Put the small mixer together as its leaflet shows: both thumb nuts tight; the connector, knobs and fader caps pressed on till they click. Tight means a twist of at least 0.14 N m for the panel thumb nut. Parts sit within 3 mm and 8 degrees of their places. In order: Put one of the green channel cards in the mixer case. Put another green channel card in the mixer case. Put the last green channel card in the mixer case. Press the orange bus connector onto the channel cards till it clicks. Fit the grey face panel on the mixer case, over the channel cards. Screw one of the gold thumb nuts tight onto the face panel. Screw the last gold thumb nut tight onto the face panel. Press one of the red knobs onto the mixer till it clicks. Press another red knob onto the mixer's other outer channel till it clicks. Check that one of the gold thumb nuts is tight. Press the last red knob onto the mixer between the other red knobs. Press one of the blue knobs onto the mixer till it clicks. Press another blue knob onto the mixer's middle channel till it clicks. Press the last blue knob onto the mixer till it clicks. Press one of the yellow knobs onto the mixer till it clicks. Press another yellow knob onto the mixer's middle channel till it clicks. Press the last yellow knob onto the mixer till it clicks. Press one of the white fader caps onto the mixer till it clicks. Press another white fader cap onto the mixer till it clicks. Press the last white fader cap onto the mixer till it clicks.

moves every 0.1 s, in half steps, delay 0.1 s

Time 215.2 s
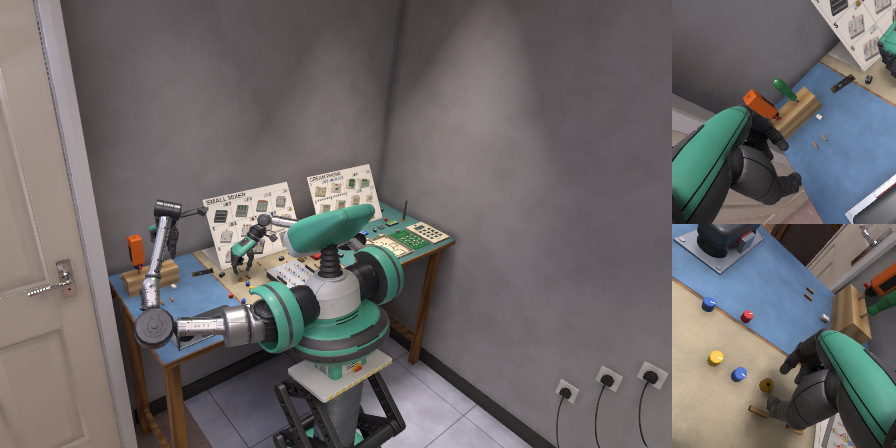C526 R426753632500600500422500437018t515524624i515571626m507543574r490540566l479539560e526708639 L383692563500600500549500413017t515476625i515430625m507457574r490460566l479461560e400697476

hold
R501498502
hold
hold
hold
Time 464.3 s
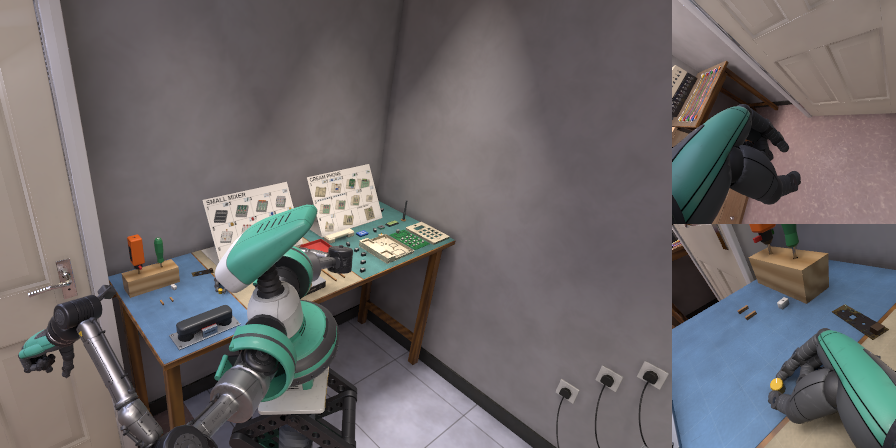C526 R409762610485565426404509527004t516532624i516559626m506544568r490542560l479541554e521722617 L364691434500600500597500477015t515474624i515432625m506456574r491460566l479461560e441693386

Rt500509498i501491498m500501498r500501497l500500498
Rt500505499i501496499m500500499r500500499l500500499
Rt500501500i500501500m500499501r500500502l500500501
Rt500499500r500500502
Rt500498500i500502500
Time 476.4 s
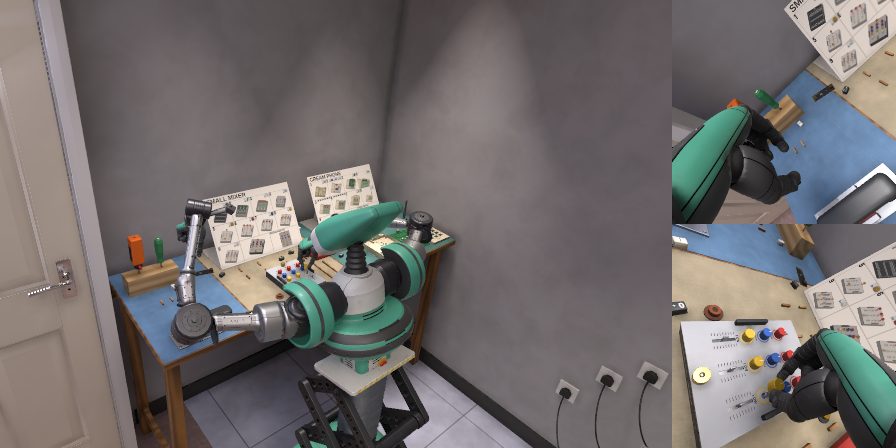C526 R490746641500600500400500505004t515533624i515560626m507545562r490542556l478542551e599696648 L403691568500600500551500414015t515474624i515432625m506456574r491460566l479461560e422694479

R507510503
R502514499
R501514497
R500510500
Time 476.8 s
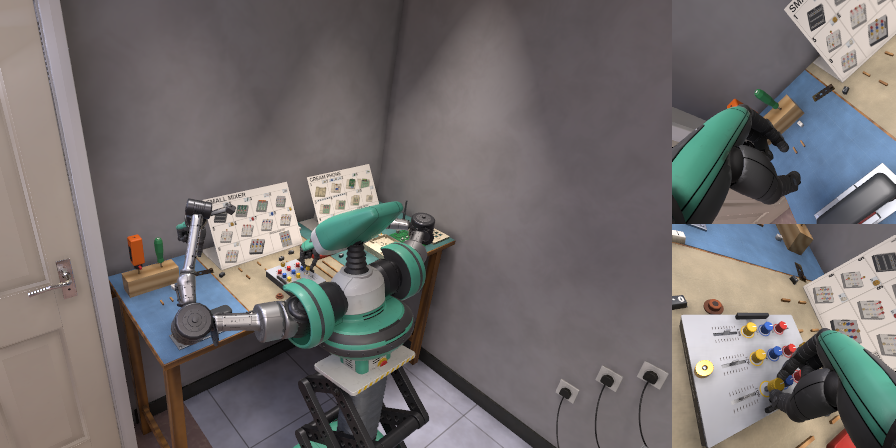C526 R492748641500600500400500507004t515533624i515560626m507545562r490542556l478542551e600697647 L403691567500600500551500414015t515474624i515432625m506456574r491460566l479461560e422694479

R498506501
R498506504
hold
R498504501
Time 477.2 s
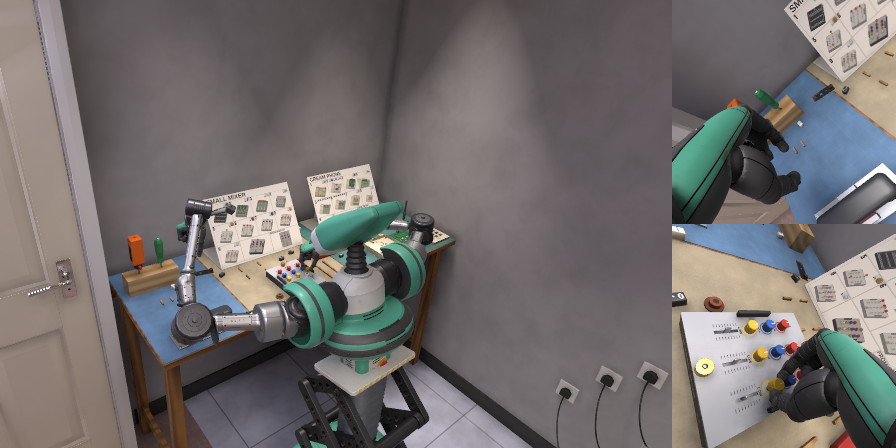C526 R491750642500600500400500507004t515533624i515560626m507545562r490542556l478542551e600697648 L403691567500600500551500414015t515474624i515432625m506456574r491460566l479461560e422694479

R500504500
R500506500
R502508499
R502508499
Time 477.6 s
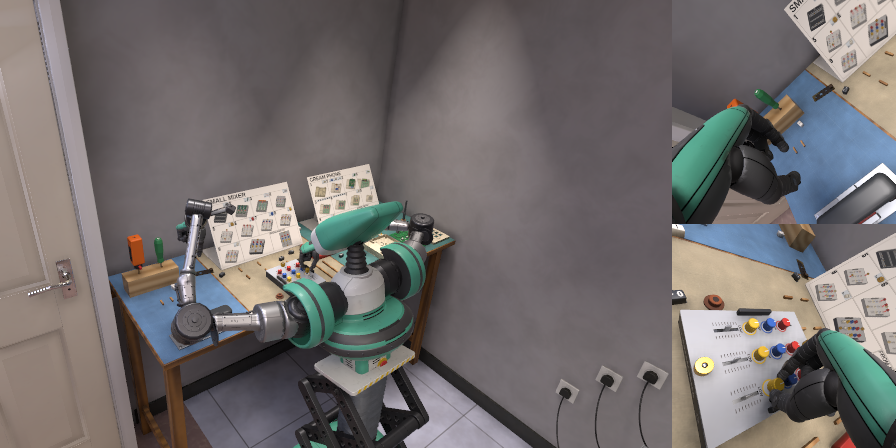C526 R491751642500600500400500507004t515533624i515560626m507545562r490542556l478542551e600698648 L403691567500600500551500414015t515474624i515432625m506456574r491460566l479461560e422694479

R502506499
R500504500
hold
hold
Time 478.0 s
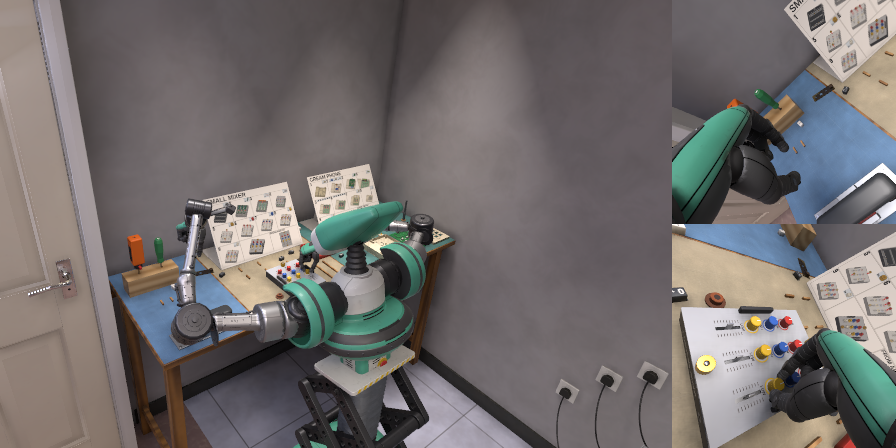C526 R491752641500600500400500507004t515533624i515560626m507545562r490542556l478542551e600698648 L403691567500600500551500414015t515474624i515432625m506456574r491460566l479461560e422694479

hold
Rt501504499i501496499
R500498500t500499500i500499500
Ri500501500
Rt500499500i500502500
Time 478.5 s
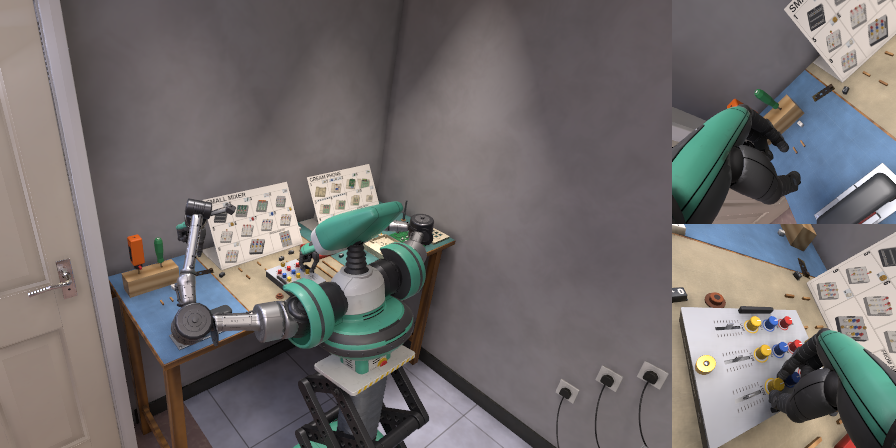C526 R491752641500600500400500507006t515532625i515561626m507545562r490542556l478542551e600698648 L403691567500600500551500414015t515474624i515432625m506456574r491460566l479461560e422694479

Rt500498500i500502500
Rt500497500i499503500
Rt500496500i499504500m500499504r500500503l500499503
Rr500499504
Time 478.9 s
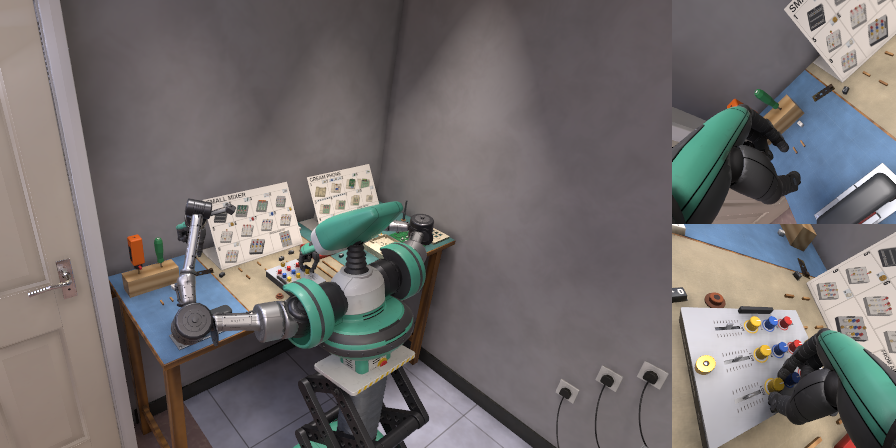C526 R491752642500600500400500507010t515529625i515564626m507545562r490542556l478542551e600698648 L403691567500600500551500414015t515474624i515432625m506456574r491460566l479461560e422694479

Rm500499508r500498507l501498506
Rm500500504l500499504
Rm500500503r500499504l500500503
Rt499498500m500500502r500500502l500500502
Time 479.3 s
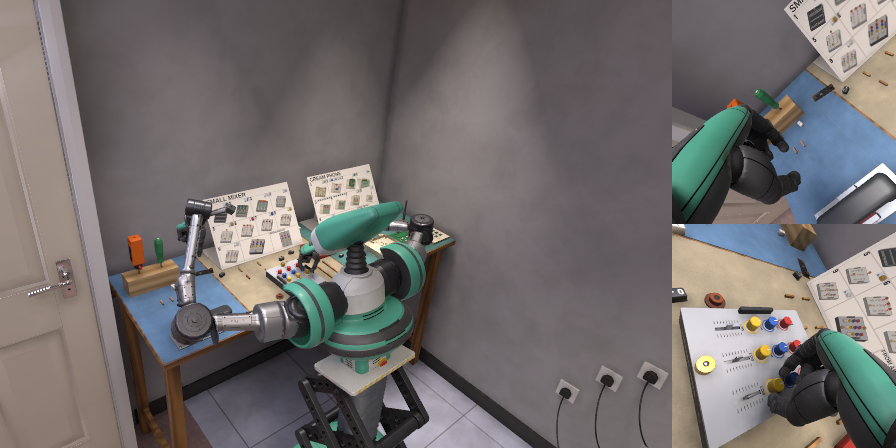C526 R491752641500600500400500507012t515528624i515567626m507543569r490540563l478540557e600698648 L403691567500600500551500414015t515474624i515432625m506456574r491460566l479461560e422694479

R500496500r500500502
R502490499m499500502
R502484499m499500502r500500501l501500501
R502482499m500500502
R500486500t500501500m500500502
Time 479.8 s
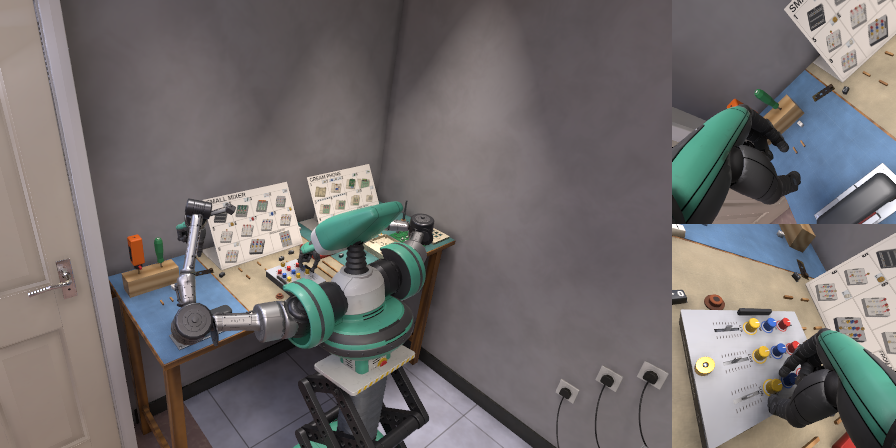C526 R491750641500600500400500507013t515527624i515567626m506543572r490540566l478540559e600698648 L403691568500600500551500414015t515474624i515432625m506456574r491460566l479461560e422694479

R500492500
hold
Rm500501501
hold
Rt500503500i500495499
Rt500505500i501493500
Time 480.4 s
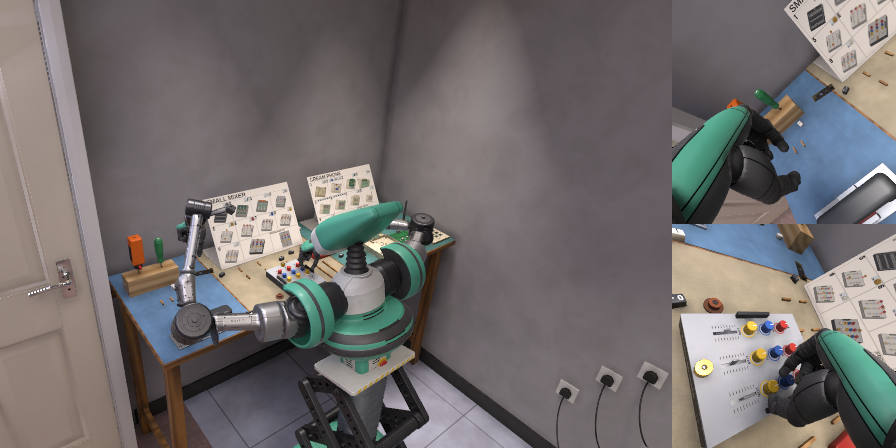C526 R491749641500600500400500507013t515527624i515567626m506543574r490540566l479540559e600697648 L403691567500600500551500414015t515474624i515432625m506456574r491460566l479461560e422694479

hold
Rt500504500i501494500
Rt500504500i501493500
Rt500504500i501494500
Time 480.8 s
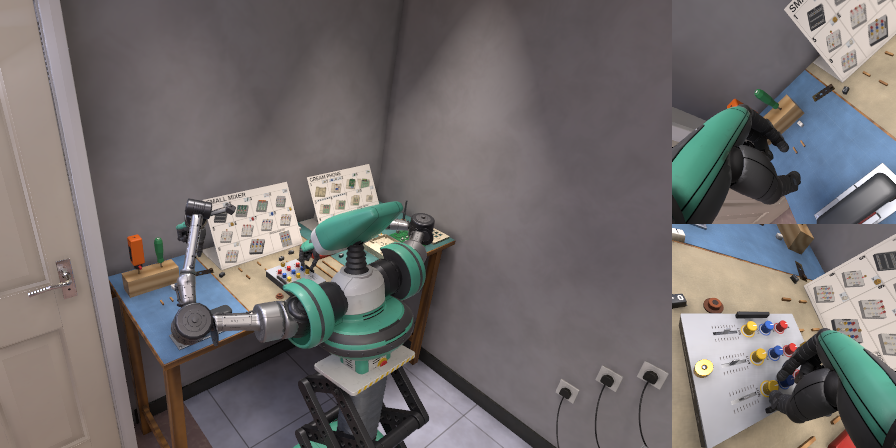C526 R491749641500600500400500507004t515532624i516560626m506544574r490540566l479540559e600697648 L403691567500600500551500414015t515474624i515432625m506456574r491460566l479461560e422694479

Rt500504500i501494500
Rt500504500i500495499
Rt500505500
R498502501t500505500
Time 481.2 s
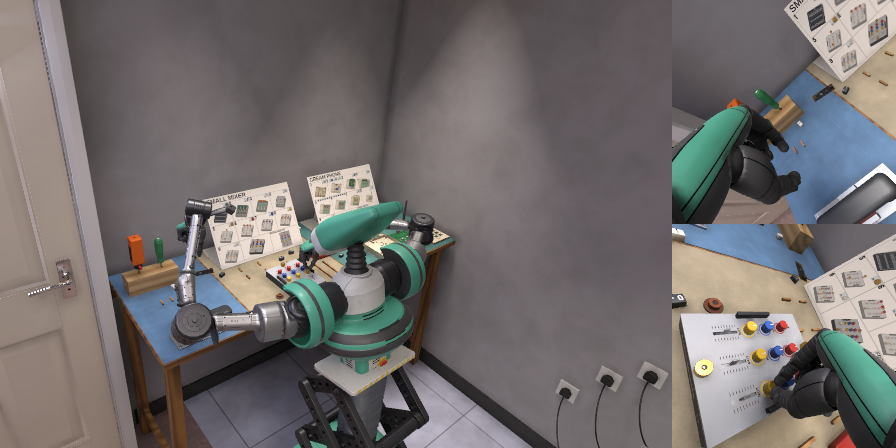C526 R491749641500600500400500507000t515537624i517552626m506544574r490540566l479540559e600697648 L403691567500600500551500414015t515474624i515432625m506456574r491460566l479461560e422694479

R498506501498500501500t500503500
R498510501t500505498i501494498m500500499r500500499
R500512500m500500497r500500498l500500498
R500512500r500500497
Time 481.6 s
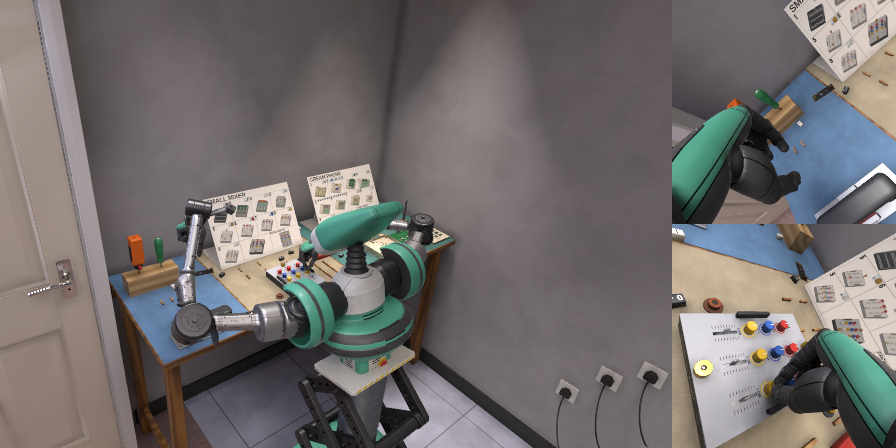C526 R491750641500600499400500507000t515540625i517552626m506544574r490540566l479540559e600698648 L403691567500600500551500414015t515474624i515432625m506456574r491460566l479461560e422694479

R502516499t501508497i502491497m500500497r500500497l500500498
R502522499m500500497l500500498
R502526499t501508498m500500497r500501498l500500498
R500526500m500500497r500501498l500501498
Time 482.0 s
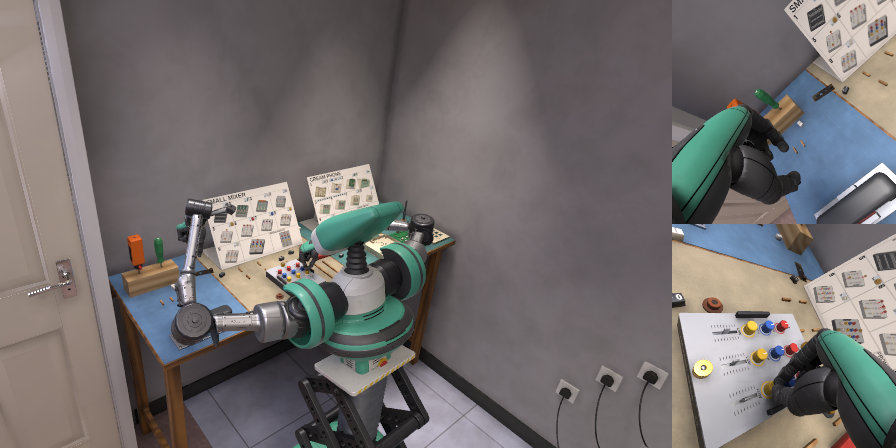C526 R491750641499600500400499507000t515540624i517551626m506544570r490540562l479540556e600698648 L403691567500600500551500414015t515474624i515432625m506456574r491460566l479461560e423694479

R500524500
R500518500t501510497i501489496m500500497r500501498l500501498e500494500
R500508500t501511496i501488495r500501497l500501498e497494499
R500500500
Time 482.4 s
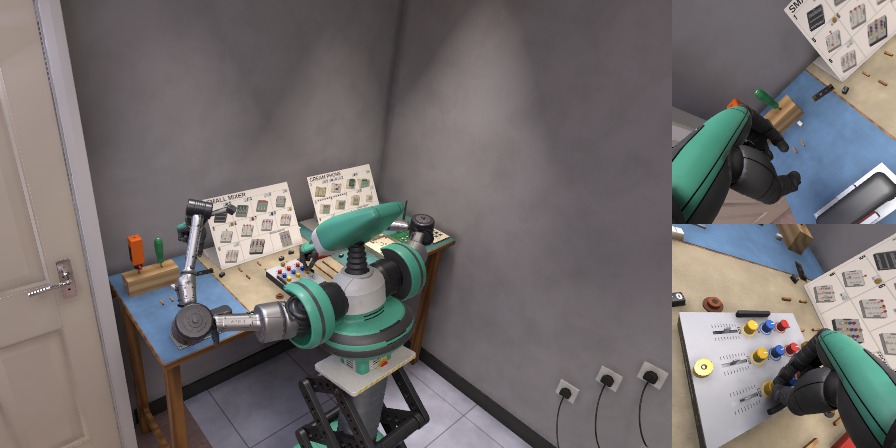C526 R491750641499600500400499507000t514540624i517551626m506544566r490541560l478541554e600697648 L403691567500600500551500414015t515474624i515432625m506456574r491460566l479461560e423693479

R501494502t502512496i502487495m500501498r500501498l500501498
R501490502m500501498r499501498
R500488500m500501498
hold
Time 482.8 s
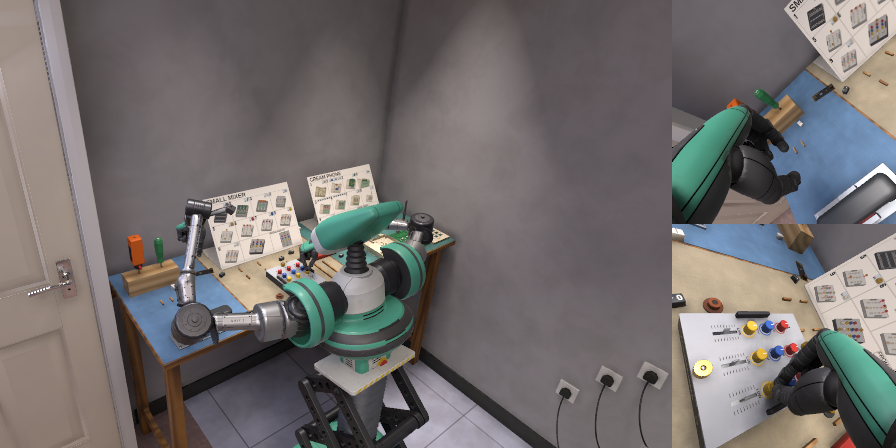C526 R491749642500600499400500507000t514540624i517550625m506545564r490542557l478542552e600697648 L403691568500600500551500414015t515474624i515432625m506456574r491460566l479461560e423693479

Rr500501499
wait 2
Rt502509497i502491497r500500501
Rt501500499i500501500m500499504r500500503l500499501
Rt501490500i499512500m500499508r500496506l501498504
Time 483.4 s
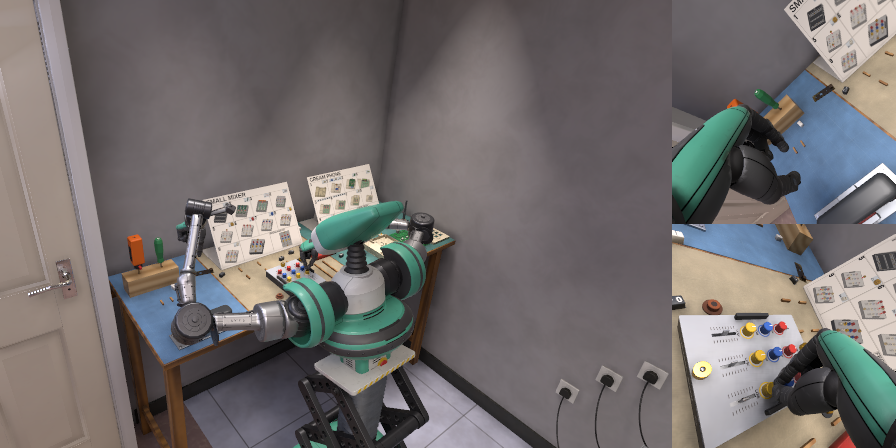C526 R491748641500600499400500507000t514540624i517550625m506545563r490543556l478542551e600697648 L403691568500600500551500414015t515474624i515432625m506456574r491460566l479461560e423693479

Rt500487500i497519501m500501507r500496506l501498505
Rt500490500i498514499m500500506r500499506
Rm500499504
Rr500500502l500500502
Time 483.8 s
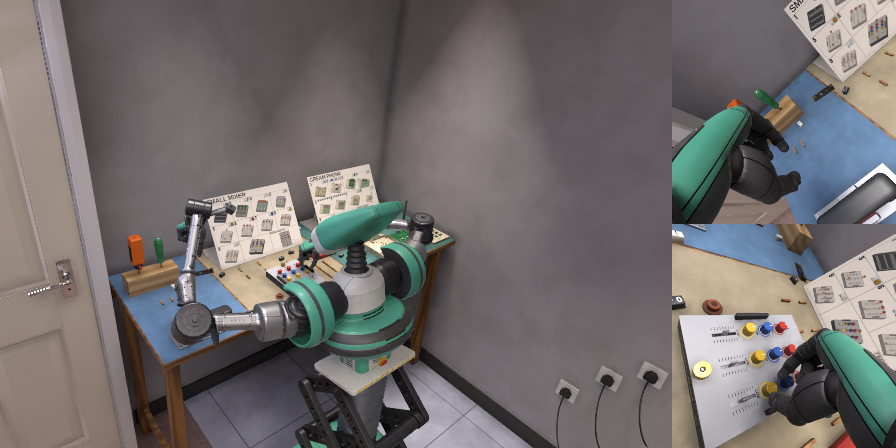C526 R491748641500600499400500507011t515529624i515565626m506545571r490540563l479540556e600697648 L403691567500600500551500414015t515474624i515432625m506456574r491460566l479461560e423693479

Rr500500502
R502504499r500500501l500500502
R503512501
R503520501
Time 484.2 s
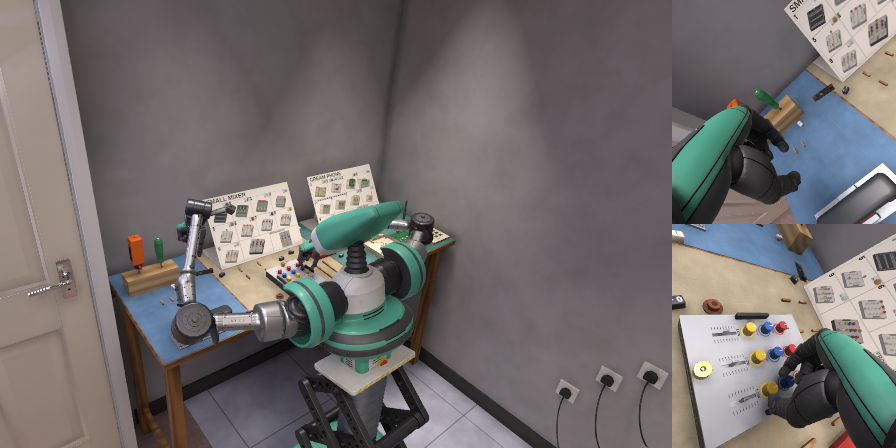C526 R491749641500600499400500507012t515527624i515566625m506544574r490540566l478540559e600697648 L403691567500600500551500414015t515474624i515432625m506456574r491460566l479461560e423693479

R502522499502500499500l501499501
R499516498
R500508500
hold
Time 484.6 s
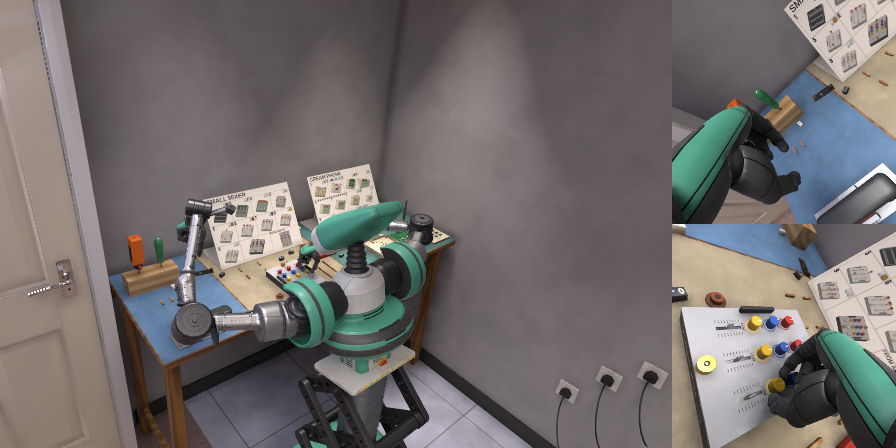C526 R491753641500600500400500507012t515528624i515566625m506544574r490540566l479539560e600698648 L403691567500600500551500414015t515474624i515432625m506456574r491460566l479461560e423693479

Rt499499501
hold
Rt499501501i500499501
R500500500t499505500i500497501
Rt499506499i500496500
Rt499507500i501493500
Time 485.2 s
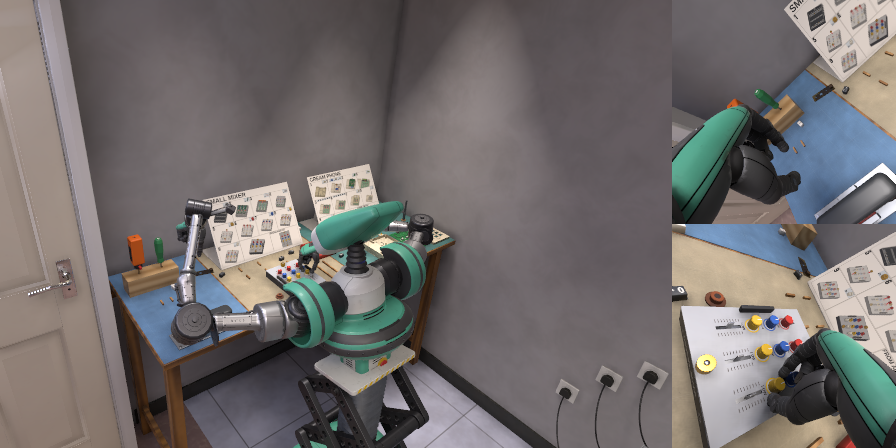C526 R491753641500600500400500507010t516529625i515565626m506544574r490540566l479539560e600698648 L403691567500600500551500414015t515474624i515432625m506456574r491460566l479461560e423693479

Rt500505500i501494500
Rt500501499i500498499
Rt501505498i501495498m500500499r500500498l500500499
Rt501506498i501494498m500500497r500500497l500500497
Rt501507498r500500497
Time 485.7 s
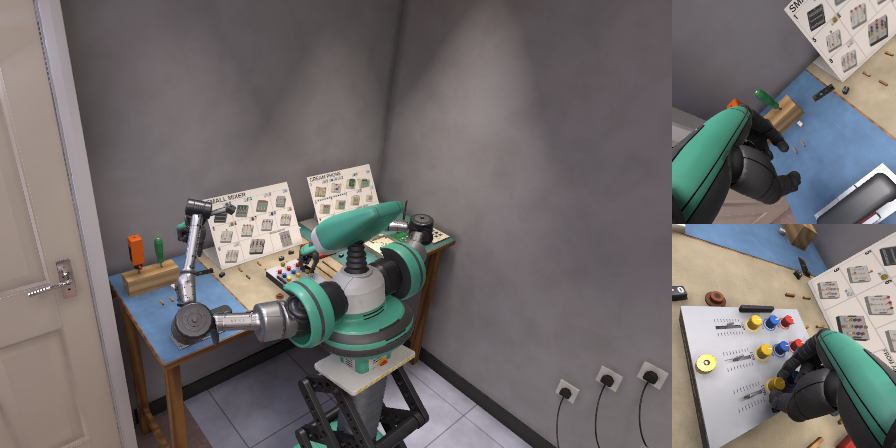C526 R491753642500600500400500507005t515533624i515561626m506544574r490540566l479539559e600698648 L403691567500600500551500414015t515474624i515432625m506456574r491460566l479461560e423693479

R500496500m500500497r500500497l501500497
R500494500m500500497r500500497
R500490500i501494498m500500497l500501498
R500488500
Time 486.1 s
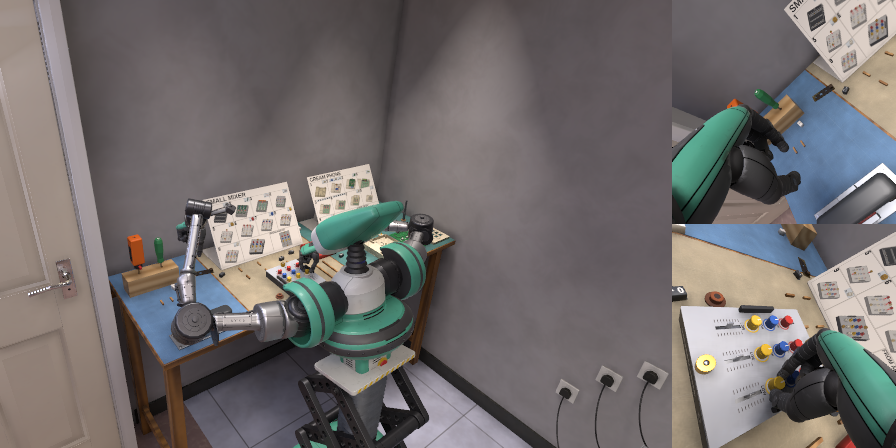C526 R491753642500600500400500507004t515534624i516561626m507544570r490540562l479539556e600698648 L403691568500600500551500414015t515474624i515432625m506456574r491460566l479461560e423693479

Rm500500497r500501498l500501499
hold
hold
Rt500503499i500497499m500500501
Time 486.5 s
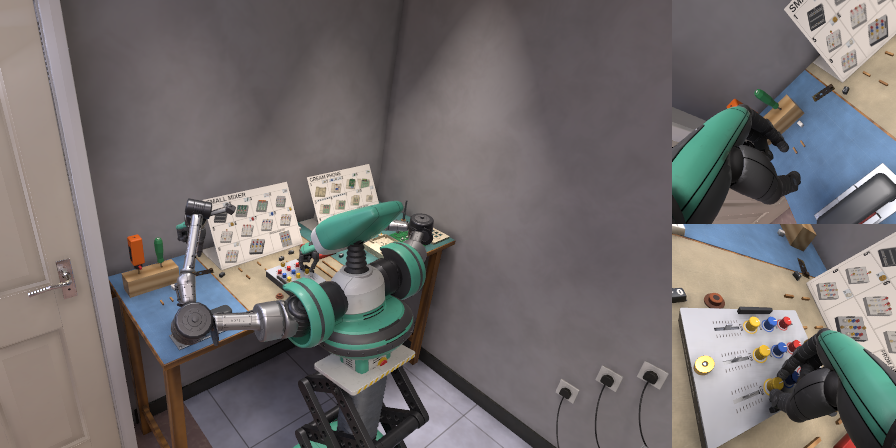C526 R491752642500600500400500507004t515534624i516561626m507544567r490541560l479540554e600698648 L403691568500600500551500414015t515474624i515432625m506456574r491460566l479461560e423693479

Rt500499500i500499500r500500501
Ri500501500
Rt500499500i500502500
R502498499t500498500i500502500
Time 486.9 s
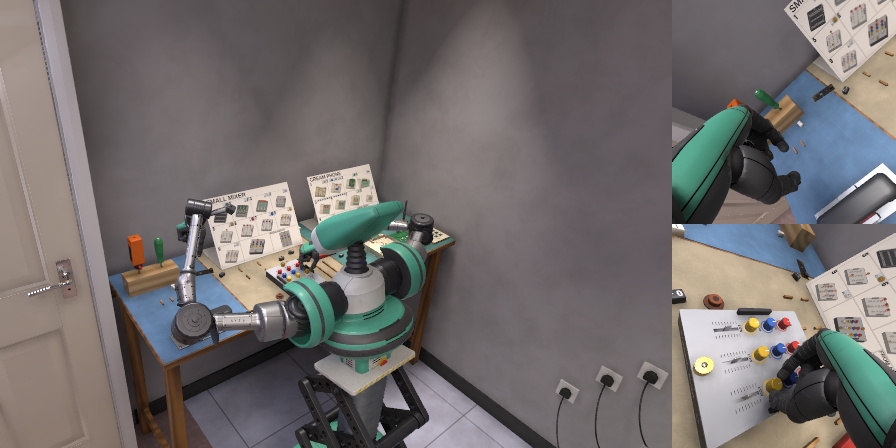C526 R491751642500600500400500507006t515532624i516562626m507544567r490541560l479540554e600697648 L403691567500600500551500414015t515474624i515432625m506456574r491460566l479461560e423693479

Rt500495500i499504500m500500502r500499501l500499501
Rm500499503r500500502l500500502
Rm500500505r500499503l500500502
Rm500499503l500500502
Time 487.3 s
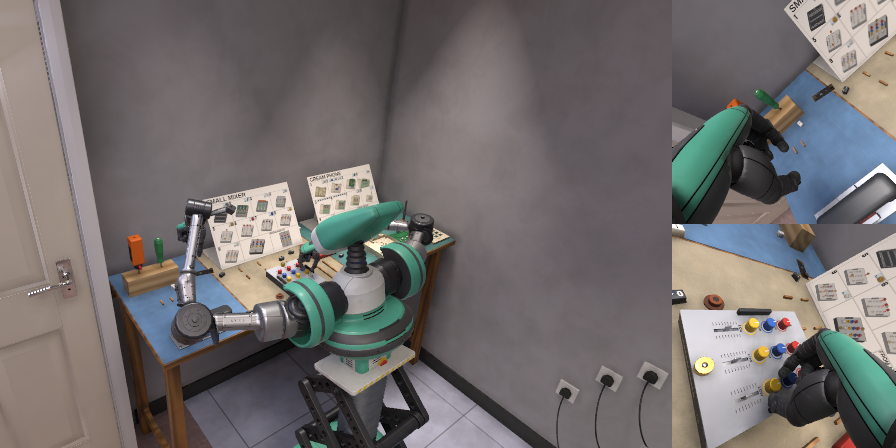C526 R491751642500600500400500507012t515528624i515566626m507543570r490540562l478540556e600697648 L403691568500600500551500414015t515474624i515432625m506456574r491460566l479461560e423693479

Rm499500502r500500502
Rm499500502r500500502l500500502
hold
R500494500r500500502
R500484500l501499501
